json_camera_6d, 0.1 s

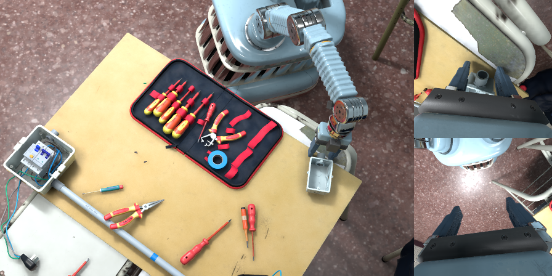R -43 -613 1945, -1 38 92, 26 90 -37, 94. L 347 48 1851, -22 56 80, 97 22 11, 54. Camera 2510, 1 -38 -92
{"right": {"position": [-0.043, -0.613, 1.945], "rotation": [0.967, -0.231, 0.108, 0.255, 0.895, -0.365], "gripper": 0.094}, "left": {"position": [0.347, 0.048, 1.851], "rotation": [0.110, -0.800, 0.590, 0.970, 0.216, 0.111], "gripper": 0.054}}

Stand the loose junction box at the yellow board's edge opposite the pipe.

{"right": {"position": [-0.043, -0.613, 1.945], "rotation": [0.967, -0.231, 0.109, 0.255, 0.895, -0.366], "gripper": 0.094}, "left": {"position": [0.348, 0.046, 1.848], "rotation": [0.110, -0.800, 0.590, 0.970, 0.216, 0.111], "gripper": 0.054}}
